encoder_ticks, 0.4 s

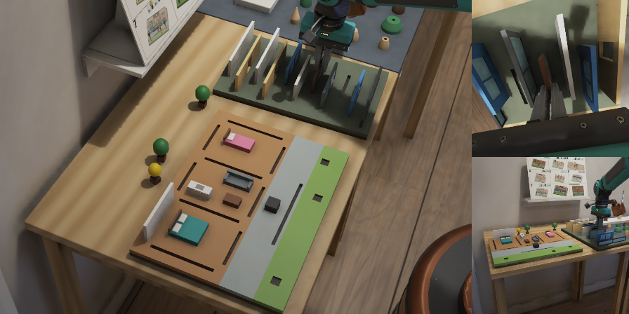R joints 36 6 108 0 66 70, 565 -372 820, -1 0 -100, 96 -27 -1, 5. Camera 702 811 1830, 2 -66 -75, -99 -9 5
2462,2114,3277,2045,2803,2839,5

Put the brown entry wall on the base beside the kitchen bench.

2462,2101,3243,2045,2850,2840,0
